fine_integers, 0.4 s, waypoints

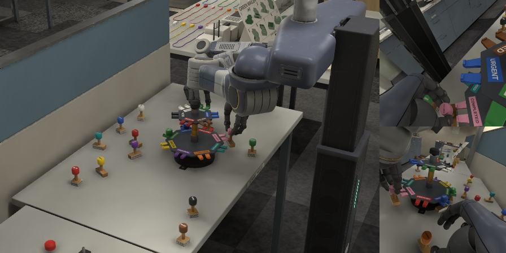R 454 -278 87, -40 23 -89, 17 97 17, 38, tips 15 21 125, 24 74 125, 6 74 126, -10 40 66, -22 39 60. L 289 -162 87, 8 19 -98, 90 -43 -1, 17, tips 15 -29 124, 24 -62 125, 6 -61 126, -10 -43 56, -22 -42 51. Base. Camera -366 1414 1005, 41 -78 -47, -89 -46 1
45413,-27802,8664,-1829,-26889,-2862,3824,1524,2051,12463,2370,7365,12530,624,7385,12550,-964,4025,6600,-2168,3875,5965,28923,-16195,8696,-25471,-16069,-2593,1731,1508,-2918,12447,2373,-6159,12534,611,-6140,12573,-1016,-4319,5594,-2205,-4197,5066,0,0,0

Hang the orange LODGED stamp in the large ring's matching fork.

42940,-26733,5706,-1849,-26885,-2871,2115,1536,2964,12462,2369,6489,12529,622,6509,12549,-965,4030,6613,-2153,3868,5961,30777,-14469,8623,-25319,-16338,-2556,252,1532,-3853,12223,2308,-5739,12391,596,-5628,12358,-1029,-4343,5588,-2167,-4196,5061,13,24,2
